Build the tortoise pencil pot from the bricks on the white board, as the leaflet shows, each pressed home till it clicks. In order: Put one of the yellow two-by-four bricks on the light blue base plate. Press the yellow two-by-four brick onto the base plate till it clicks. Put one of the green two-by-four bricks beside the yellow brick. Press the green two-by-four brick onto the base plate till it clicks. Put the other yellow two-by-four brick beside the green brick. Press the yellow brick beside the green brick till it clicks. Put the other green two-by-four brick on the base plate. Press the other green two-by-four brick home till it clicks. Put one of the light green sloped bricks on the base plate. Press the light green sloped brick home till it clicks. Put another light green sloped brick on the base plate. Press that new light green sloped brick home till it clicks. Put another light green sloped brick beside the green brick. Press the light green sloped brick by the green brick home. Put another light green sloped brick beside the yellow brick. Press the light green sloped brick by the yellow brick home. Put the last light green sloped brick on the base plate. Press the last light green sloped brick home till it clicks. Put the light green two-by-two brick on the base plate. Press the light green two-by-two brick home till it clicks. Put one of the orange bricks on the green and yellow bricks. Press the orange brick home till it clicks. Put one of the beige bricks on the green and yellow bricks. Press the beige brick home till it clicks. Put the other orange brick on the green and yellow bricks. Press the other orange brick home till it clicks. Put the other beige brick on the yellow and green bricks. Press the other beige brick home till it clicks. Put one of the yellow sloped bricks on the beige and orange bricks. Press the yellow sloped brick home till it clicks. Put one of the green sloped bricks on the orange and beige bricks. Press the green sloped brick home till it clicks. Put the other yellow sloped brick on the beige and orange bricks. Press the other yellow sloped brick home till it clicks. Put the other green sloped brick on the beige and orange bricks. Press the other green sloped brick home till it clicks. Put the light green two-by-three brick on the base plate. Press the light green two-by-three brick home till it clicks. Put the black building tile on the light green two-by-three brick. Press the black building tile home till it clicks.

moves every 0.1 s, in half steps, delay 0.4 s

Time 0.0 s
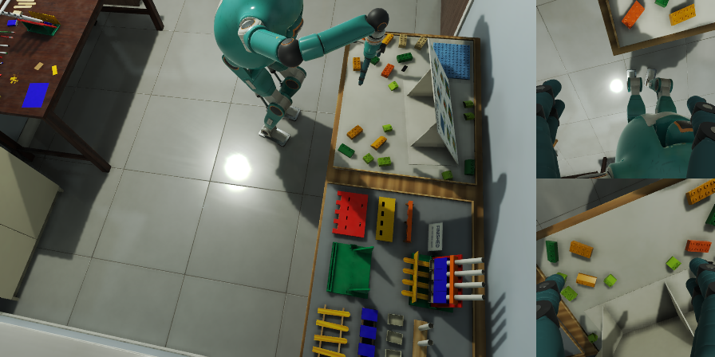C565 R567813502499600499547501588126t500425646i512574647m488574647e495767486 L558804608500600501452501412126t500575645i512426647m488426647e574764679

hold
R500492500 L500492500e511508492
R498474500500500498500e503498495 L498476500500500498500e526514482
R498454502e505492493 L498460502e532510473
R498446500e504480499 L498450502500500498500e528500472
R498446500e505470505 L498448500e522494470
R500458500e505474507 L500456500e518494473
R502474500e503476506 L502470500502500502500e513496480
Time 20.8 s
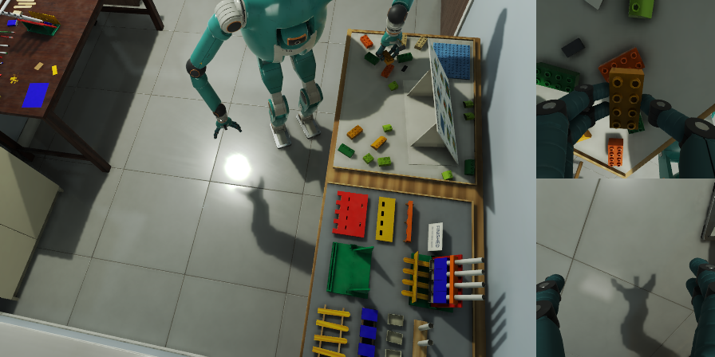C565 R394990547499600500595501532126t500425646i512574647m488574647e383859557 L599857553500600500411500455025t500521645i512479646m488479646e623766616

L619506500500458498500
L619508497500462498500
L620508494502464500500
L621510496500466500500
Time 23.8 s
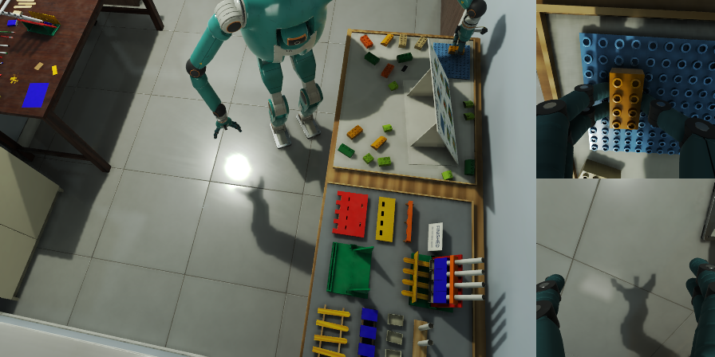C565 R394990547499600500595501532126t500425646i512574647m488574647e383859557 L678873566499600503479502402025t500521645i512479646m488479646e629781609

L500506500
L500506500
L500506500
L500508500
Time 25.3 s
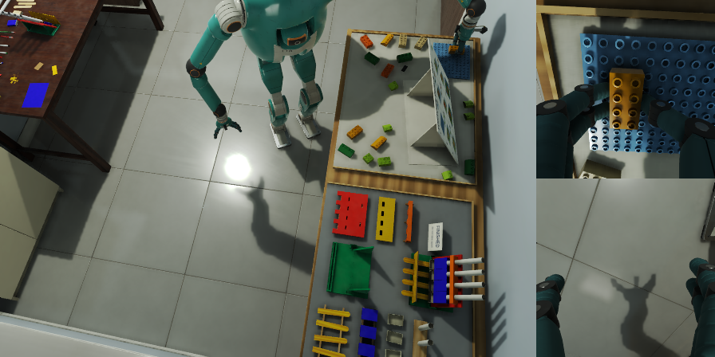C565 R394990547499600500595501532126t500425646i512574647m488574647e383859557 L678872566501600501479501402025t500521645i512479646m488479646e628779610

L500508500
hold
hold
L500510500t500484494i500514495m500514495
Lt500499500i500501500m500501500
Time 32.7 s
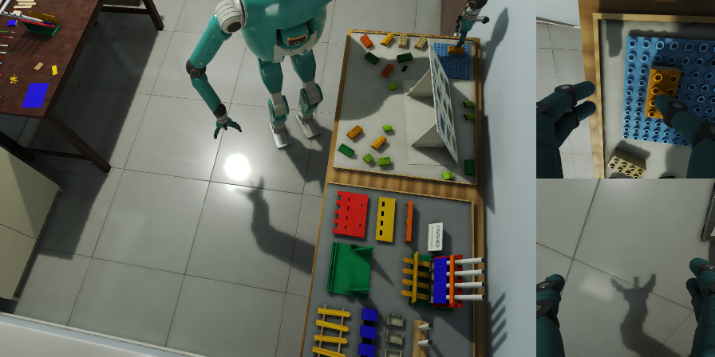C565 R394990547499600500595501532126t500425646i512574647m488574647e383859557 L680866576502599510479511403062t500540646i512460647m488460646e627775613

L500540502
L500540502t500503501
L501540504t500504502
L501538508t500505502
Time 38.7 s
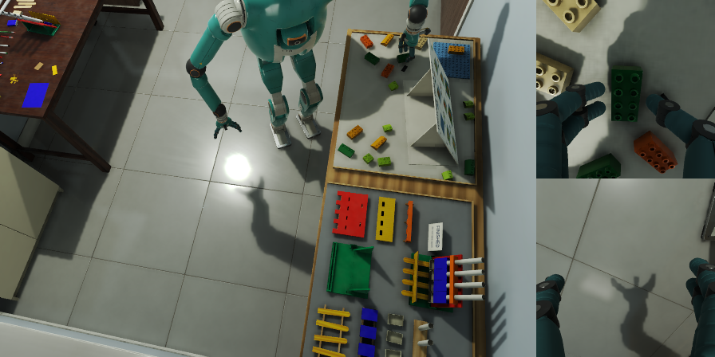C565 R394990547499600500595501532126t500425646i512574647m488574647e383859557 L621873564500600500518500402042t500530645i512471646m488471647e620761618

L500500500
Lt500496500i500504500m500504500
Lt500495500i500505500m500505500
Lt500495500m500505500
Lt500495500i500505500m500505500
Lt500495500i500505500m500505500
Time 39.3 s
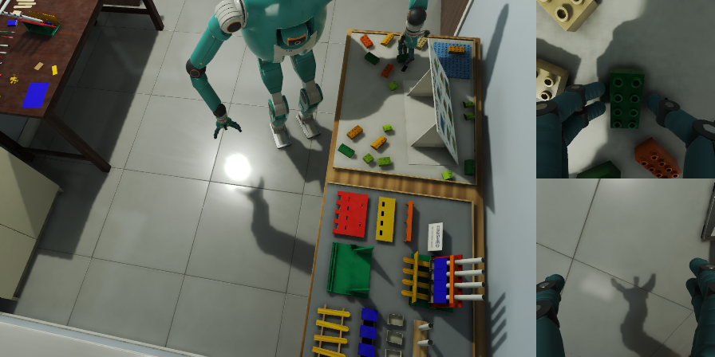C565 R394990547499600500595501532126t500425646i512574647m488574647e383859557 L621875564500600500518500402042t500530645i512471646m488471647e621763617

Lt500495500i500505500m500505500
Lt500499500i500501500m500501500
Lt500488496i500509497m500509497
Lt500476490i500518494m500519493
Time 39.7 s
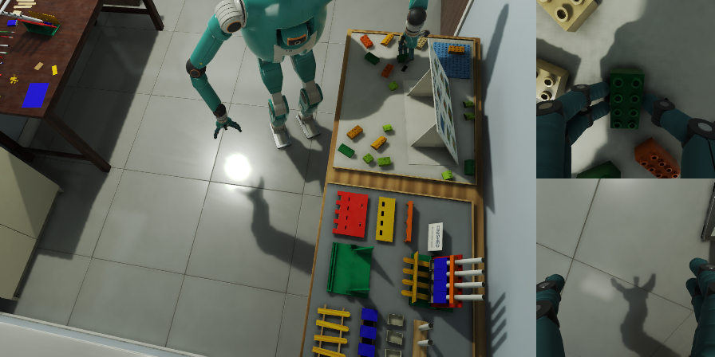C565 R394990547499600500595501532126t500425646i512574647m488574647e383859557 L621875564500600500518500402031t500524645i512476646m488477647e621763617

Lt500468483i500525490m500526489
L502496500t500469484
L504478499500496500500i500525490m500526489
L514458496500488500500
L543448492500472502500
L575448487500456502500
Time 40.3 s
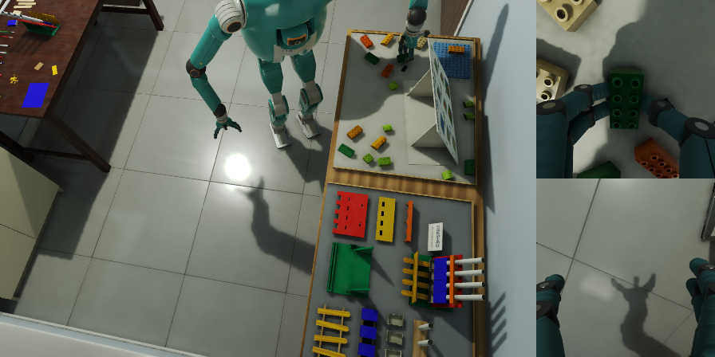C565 R394990547499600500595501532126t500425646i512574647m488574647e383859557 L621875564500600500518500402025t500521645i512479646m488479646e621763617

L597458484500444500500
L605472482500436500500
L610486480500428500500
L612494479500426500500
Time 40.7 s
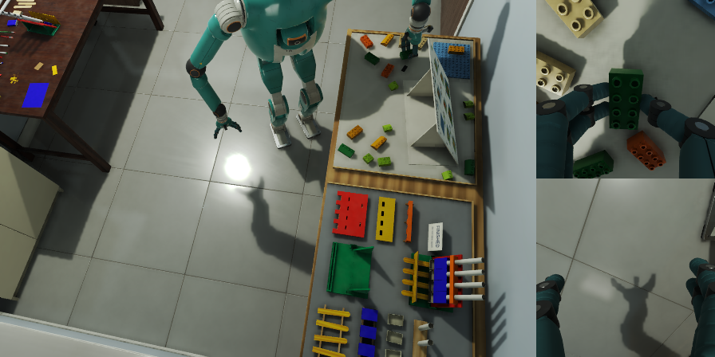C565 R394990547499600500595501532126t500425646i512574647m488574647e383859557 L626867563500600500528500404025t500521645i512478646m488479646e619759619

L610502482500430500500
L609508482500436498500
L599514483500446498500
L585518485500460498500
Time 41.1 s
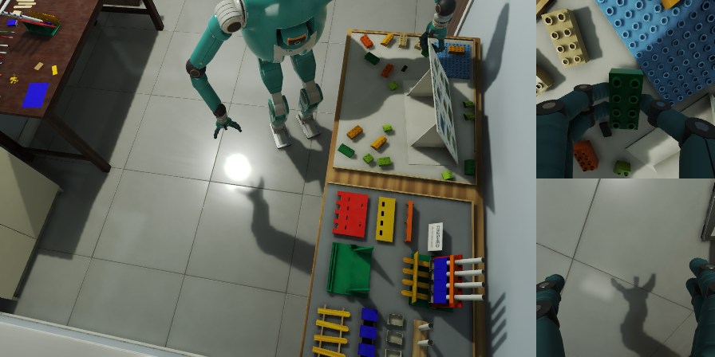C565 R394990547499600500595501532126t500425646i512574647m488574647e383859557 L648861559499600500568501427025t500521645i512478646m488479646e621763617

L559520491500474498500
L538520494502484498500
L520510497502492498500
L506504499
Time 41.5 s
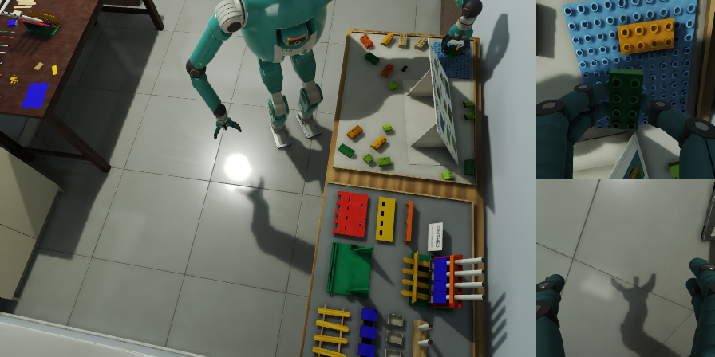C565 R394990547499600500595501532126t500425646i512574647m488574647e383859557 L670862555499600500594501466025t500521645i512478646m488479646e628778610

hold
hold
L503504504500502500500
L505510507502502502500e501502492
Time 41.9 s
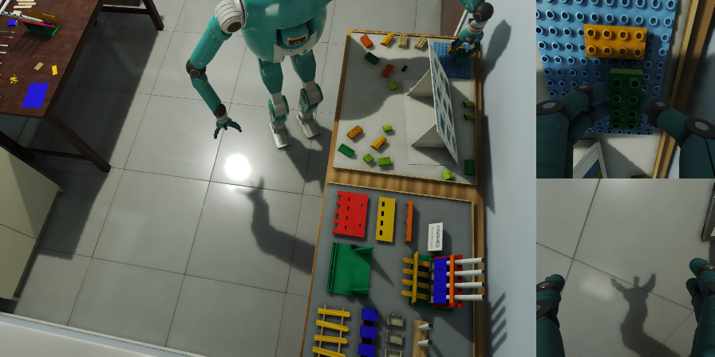C565 R394990547499600500595501532126t500425646i512574647m488574647e383859557 L679866553499600501598501480025t500521645i512478646m488479646e630787605

L505520505503502504500
L502524502
L501524504
L501516504
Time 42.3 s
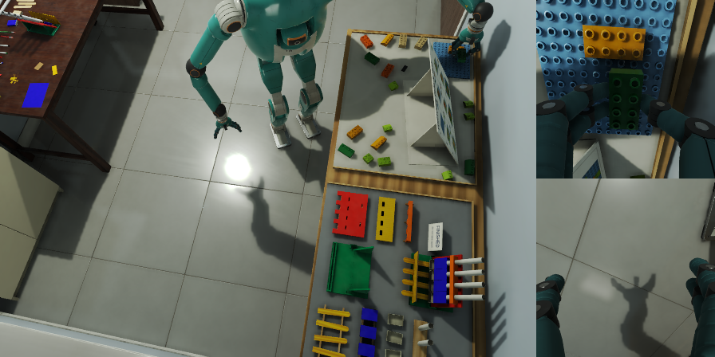C565 R394990547499600500595501532126t500425646i512574647m488574647e383859557 L680866554500600501598501479025t500521645i512478646m488479646e630787605

L500510502
L500506500
L500506500
L500506502
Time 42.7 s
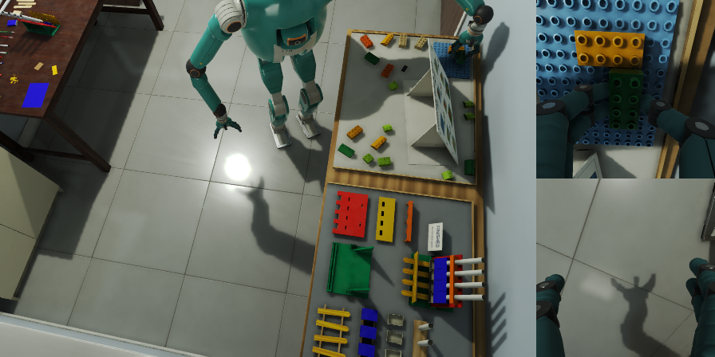C565 R394990547499600500595501532126t500425646i512574647m488574647e383859557 L680871555498600502598502478025t500521645i512478646m488479646e630789603

L500506502
L500506500
hold
hold
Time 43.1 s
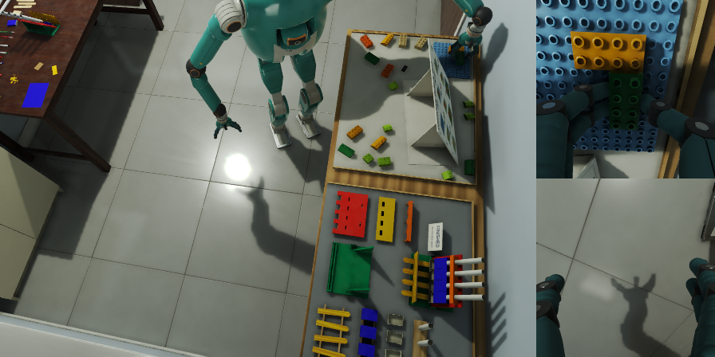C565 R394990547499600500595501532126t500425646i512574647m488574647e383859557 L680873555498600502598502478025t500521645i512478646m488479646e630790603

L500506500t500484495i500514496m500514496
L500508500t500501500i500501500m500501500
L500506500t500502500i500499500m500499500
Lt500502500i500497500m500497500
L502500500t500503500i500496500m500496500
L500492500t500508500i500492500m500491500
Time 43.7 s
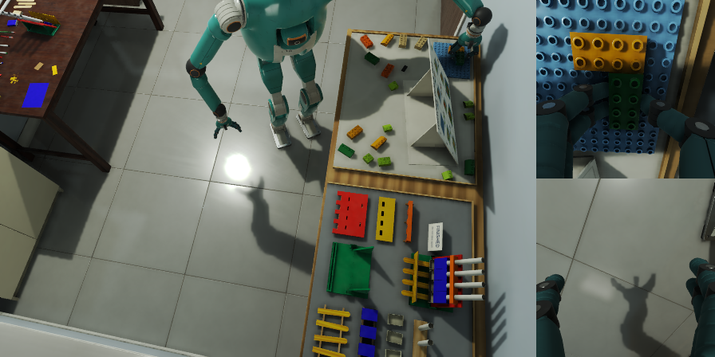C565 R394990547499600500595501532126t500425646i512574647m488574647e383859557 L680873555498600502598502479026t500521645i512478646m488478647e630790603

L500474500t500518500i500485500m500484500
L498458500
L486460504500500502500t500510501
L473474506501500506500
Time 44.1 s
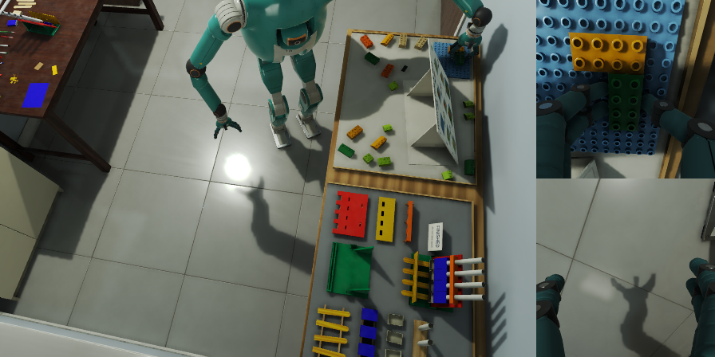C565 R394990547499600500595501532126t500425646i512574647m488574647e383859557 L680873555498600502598503479032t500524645i512475647m488475647e630791603

L461488508499500510500i500498500
L457498508499500510500
L467504509501500508500
L482508505
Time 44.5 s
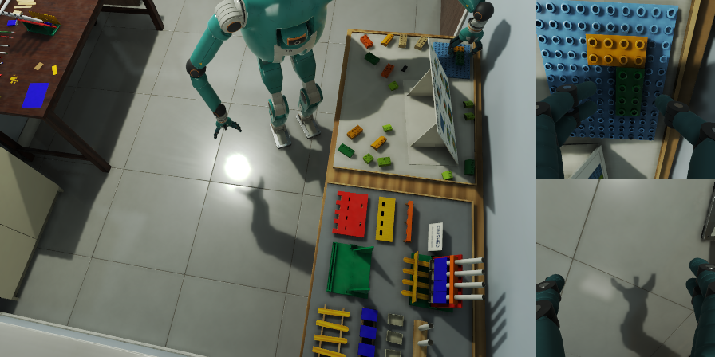C565 R394990547499600500595501532126t500425646i512574647m488574647e383859557 L678866556497600502598503479062t500541645i512461647m488461647e630786605

L494512501
L498516500500500502500
L500522500
L502526500
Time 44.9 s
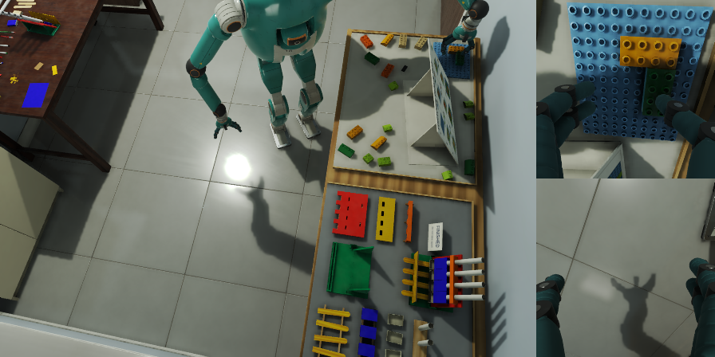C565 R394990547499600500595501532126t500425646i512574647m488574647e383859557 L671865557491600502597509479063t500541646i512460647m488460647e629782608

L502532500t500502500
L500536500t500503500
L496534503t500504501
Lt500507501
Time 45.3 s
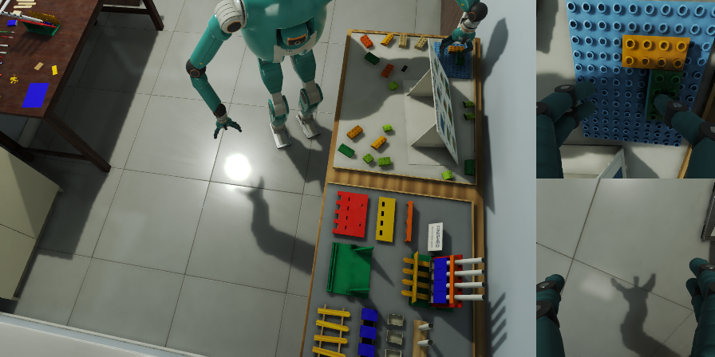C565 R394990547499600500595501532126t500425646i512574647m488574647e383859557 L670868557491600502597509479061t500539645i512460647m488460647e629783608

L498530502t500508502
L500528502t500509502
L500528500t500511503
Lt500512503
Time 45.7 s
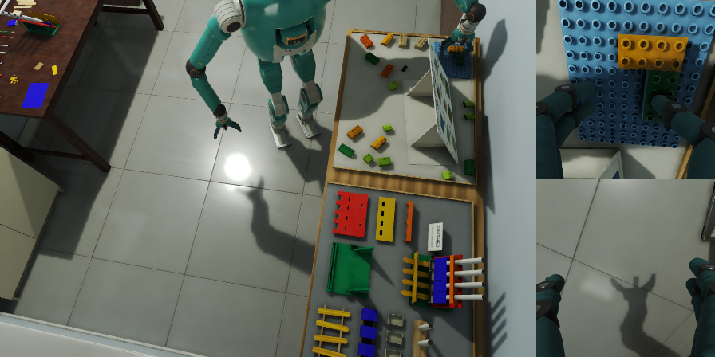C565 R394991547499600500595500532126t500425646i512574647m488574647e383859557 L671870557494600501598507479059t500536644i512460647m488460647e629784608

Lt500514503
Lt500515503
L498526502t500502503i500504500m500504500
L496510503t500498501i500510500m500510500
L494492503t500497501i500505500m500510500
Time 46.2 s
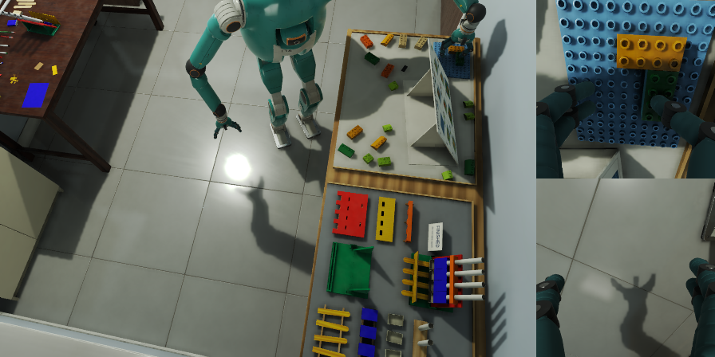C565 R394991547499600500595500532126t500425646i512574647m488574647e383859557 L671869557494600501598506479058t500535644i512460647m488460647e629784608

L492472503t500495500i500505500m500505500
L492456499t500499500i500501500
L483452492500502502500t500491498i500508499m500506499
L465460483500504500500t500498500i500503500m500502500
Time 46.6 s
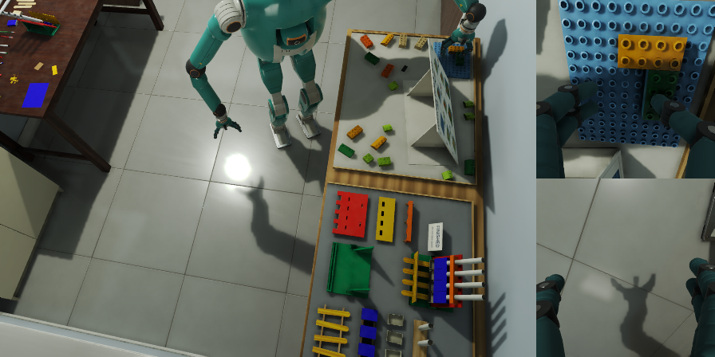C565 R394990547499600500595501532126t500425646i512574647m488574647e383859557 L671869557493600502597507479053t500536646i512465647m488465647e629783608

L432470478500506500500t500491498i500506499m500506499
L400478478500510500500t500502500i500499500m500499500
L381486487500512500500
L378492498500512498500t500504501
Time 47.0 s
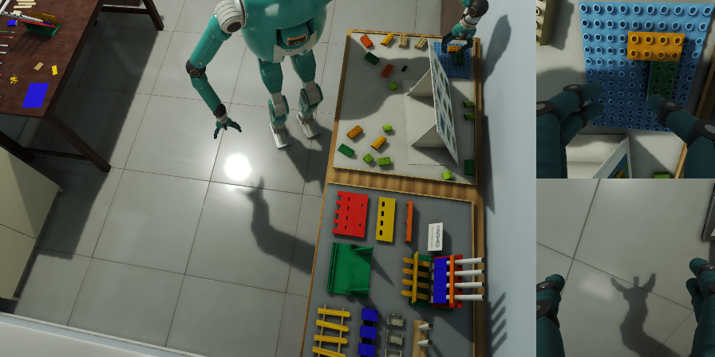C565 R394990546499600500595501532126t500425646i512574647m488574647e383859557 L668861556491600502597510478042t500530645i512470646m488471646e628779609

L378496508500512500500
L379496514498512500500
L379498516498512500500e479466519
L377500516500514500500
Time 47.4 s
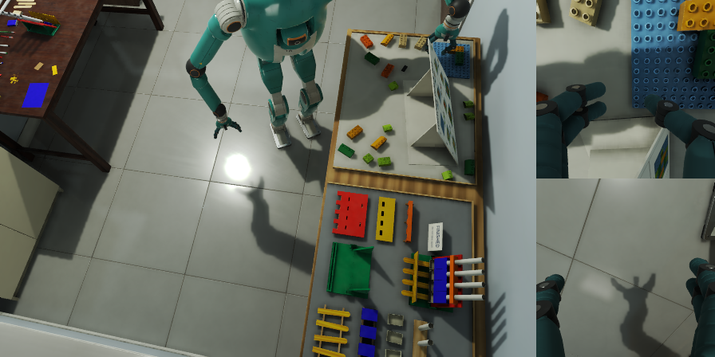C565 R394990547499600500595501532126t500425646i512574647m488574647e383859557 L646856553492600503595508471041t500529645i512471646m488471646e625770614

L376502512500514500500
L376504508500516500500
L378504496500518500500
L382504479500518500500
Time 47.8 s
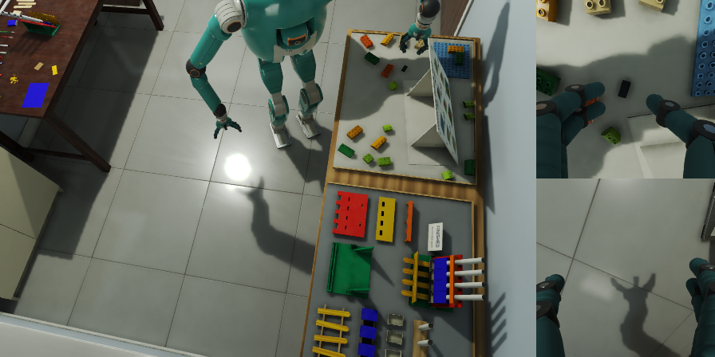C565 R394990547499600500595501532126t500425646i512574647m488574647e383859557 L620855555494600503592507462043t500531645i512470646m488471646e619760618

L396504455500518498500
L411506434498518498500e553644397
L431506413498518500500e527636371
L446506395500518498500e503614358
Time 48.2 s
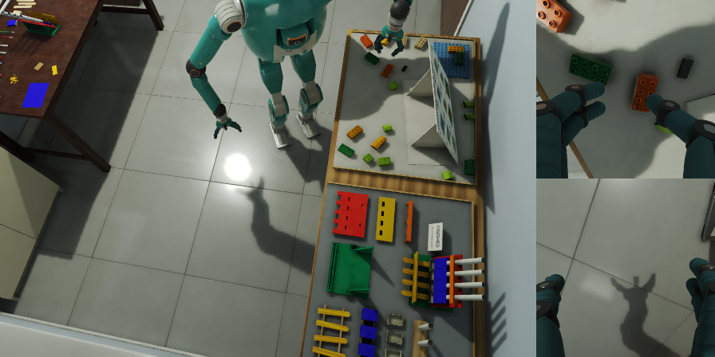C565 R394990547499600500595501532126t500425646i512574647m488574647e383859557 L594855556496600503587505451043t500531645i512470646m488471646e620761617

L459508387500518498500
L470506379498516498500
L478508380498514500500
L480506380498514498500
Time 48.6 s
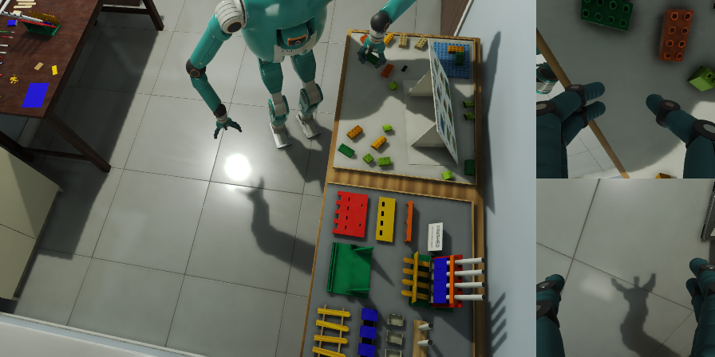C565 R394990547499600500595501532126t500425646i512574647m488574647e382859557 L577856540497600502579504439043t500531645i512470646m488471646e630788597

L480508380498514498500
L478510380498512498500
L474512382498512498500
L467514384496512499500
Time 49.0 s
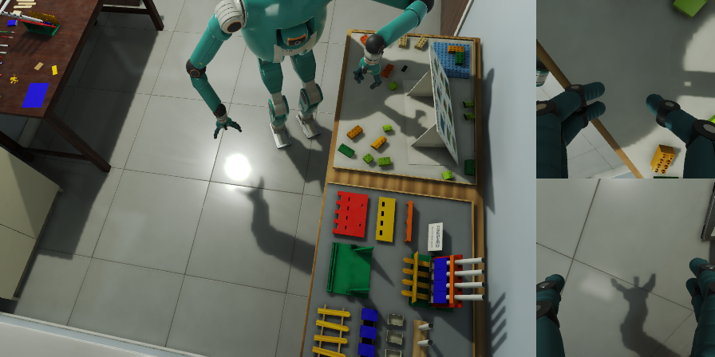C565 R394990547499600500595501532126t500425646i512574647m488574647e383859557 L571857515498600502572502431043t500531645i512470646m488471646e625804570

L458516395496512499500
L453518412496510499500
L458518435498506500500
L468516460498504500500
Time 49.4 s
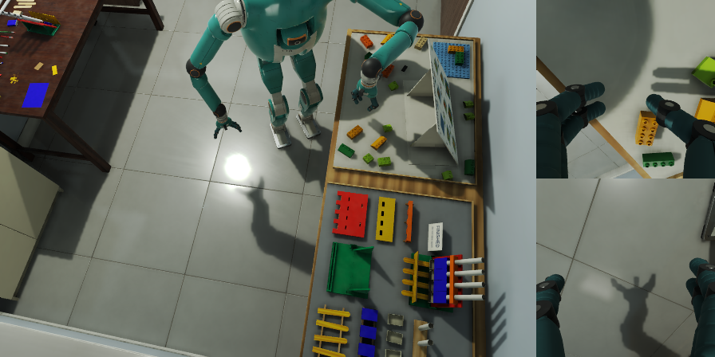C565 R394990547499600500595501532126t500425646i512574647m488574647e383859557 L565860489500600502565501424043t500531645i512470646m488471646e613809550

L481512481
hold
hold
hold
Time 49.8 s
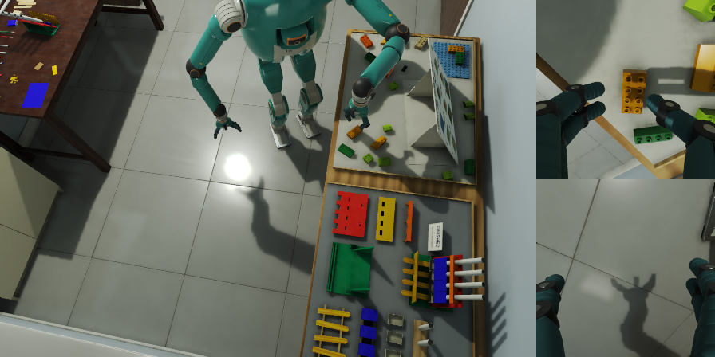C565 R394990547499600500595501532126t500425646i512574647m488574647e383859557 L556863472500600501560501420043t500531645i512470646m488471646e598810535

hold
L505512495
L511526490500498502500
L509538493
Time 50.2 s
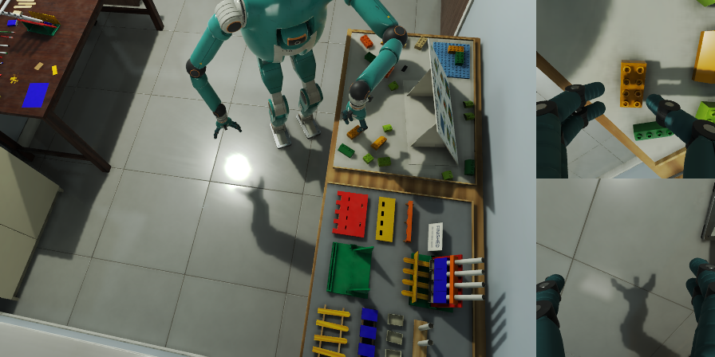C565 R394990547499600500595501532126t500425646i512574647m488574647e383859557 L554864471501600500560500420043t500531645i512470646m488471646e595810533

L505540495
L502532498
L502524500
hold
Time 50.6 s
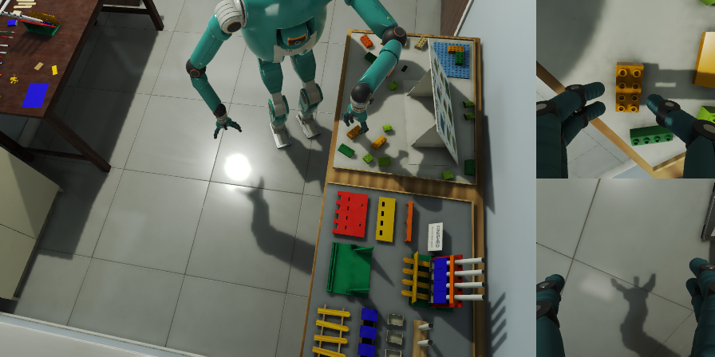C565 R394990547499600500595501532126t500425646i512574647m488574647e383859557 L556868470500600500560500420043t500531645i512470646m488471646e595811533

L500504500
hold
hold
Lt500496500i500503500m500503500
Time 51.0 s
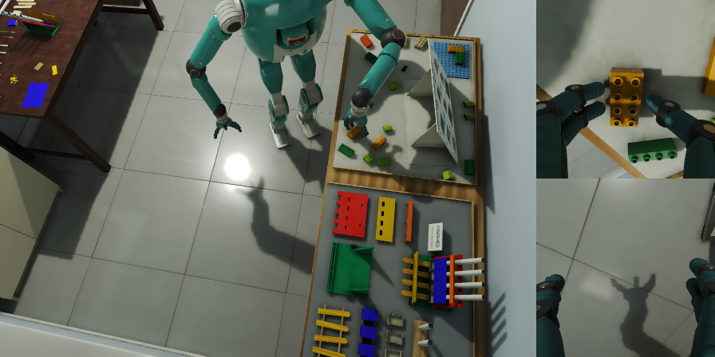C565 R394990547499600500595501532126t500425646i512574647m488574647e383859557 L556874469500600500560500420043t500531645i512470646m488471646e594815534

Lt500495500i500504500m500504500
Lt500495500
Lt500495500i500504500m500504500
Lt500495500i500504500m500504500
Lt500495500i500504500m500504500
Lt500495500i500504500m500504500
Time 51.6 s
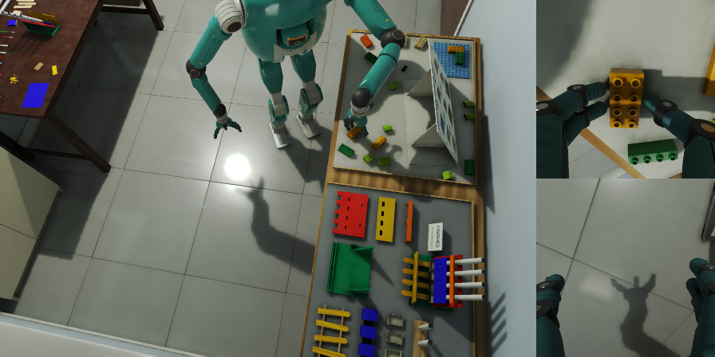C565 R394990547499600500595501532126t500425646i512574647m488574647e383859557 L556875469500600500560500420037t500527645i512473646m488473646e594815534

Lt500495498
Lt500483493i500512496m500513496
Lt500472486i500521492m500522492
L500496500t500470484i500525490m500525490
L500470500500496500500t500470485i500525490m500525490
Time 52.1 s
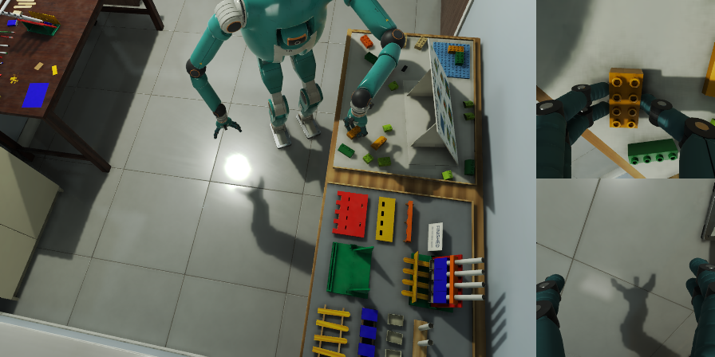C565 R394990547499600500595501532126t500425646i512574647m488574647e383859557 L556874469500600500560500420029t500522646i512476646m488477646e594815534

L500440502500492500500
L503410504500488500500
L507392505500482500500
L509380509500478500500
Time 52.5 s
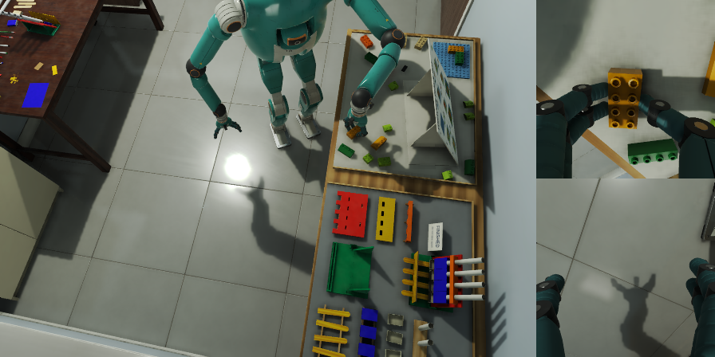C565 R394990547499600500595501532126t500425646i512574647m488574647e383859557 L556874469500600500560500420025t500520644i512477646m488477646e594815534

L514378514500476500500e516420502
L521378517500474500500e522400511
L525378521500472500500e521394517
L530384526502468502500e520400525
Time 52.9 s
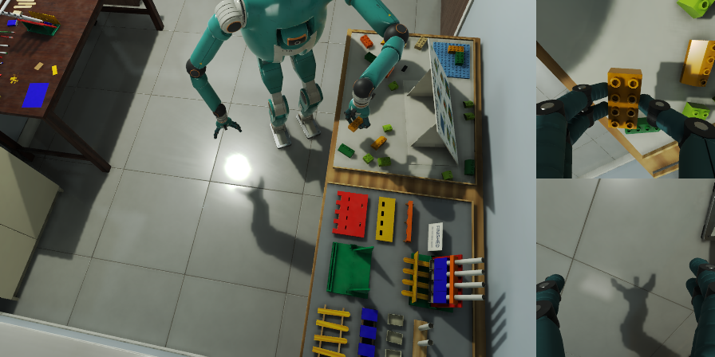C565 R394990547499600500595501532126t500425646i512574647m488574647e383859557 L557857470500600500567500426025t500520644i512477646m488477646e596806533

L537386529502468502500e519404536
L546388536500466502500e521404545
L551394541500464500500e522412555
L559402546500464500500e519426558
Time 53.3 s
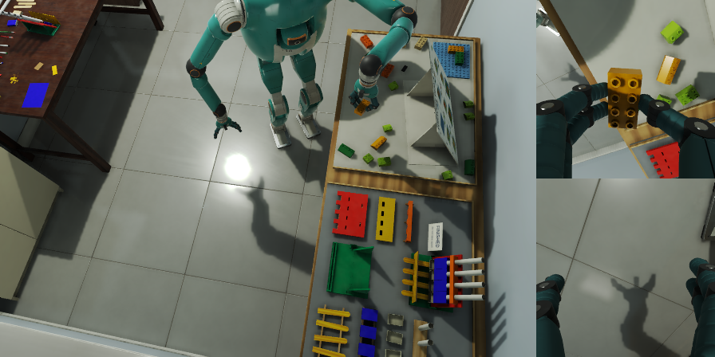C565 R394990547499600500595501532126t500425646i512574647m488574647e383859557 L561830473500600499580499440025t500520644i512477646m488477646e601787535

L566408551500462500500e521436560
L573418558500462500500e525444571
L578428561500462500500e525456571
L585440566502460502500e524460577
